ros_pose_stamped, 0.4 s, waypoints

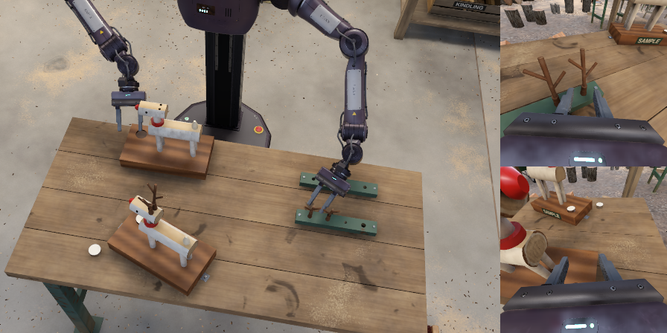R 529 -220 130, 80 17 -57, 21 -98 0, 58. L 676 439 59, 75 -44 -50, -50 -86 0, 37. Base. Camera 1550 259 1547, -55 -3 -83, -15 99 6
right_pose: {position: {x: 0.5287, y: -0.2198, z: 0.1297}, orientation: {x: -0.882, y: -0.093, z: -0.459, w: 0.049}}
right_gripper: {position: 0.0576}
left_pose: {position: {x: 0.6765, y: 0.4386, z: 0.0587}, orientation: {x: 0.837, y: -0.227, z: 0.481, w: 0.130}}
left_gripper: {position: 0.0366}
base: {forward: 0.0000, left: 0.0000, turn_left: 0.000}

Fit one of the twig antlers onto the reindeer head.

right_pose: {position: {x: 0.5289, y: -0.2200, z: 0.1296}, orientation: {x: -0.882, y: -0.093, z: -0.459, w: 0.049}}
left_pose: {position: {x: 0.6980, y: 0.4255, z: 0.0437}, orientation: {x: 0.836, y: -0.223, z: 0.485, w: 0.130}}
base: {forward: 0.0001, left: 0.0000, turn_left: 0.000}
